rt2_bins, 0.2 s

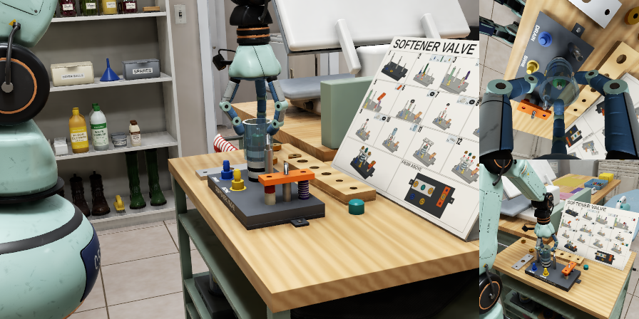R 382 93 127, 0 1 -100, 99 12 0, 50, tips 0 -33 146, 29 16 146, -28 16 146. Base. Camera 174 -890 340, 16 95 -26, 98 -19 -5

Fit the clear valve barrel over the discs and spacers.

0 128 128 124 128 128 128 192 128 128 128 128 128 128 128 128 128 128 128 128
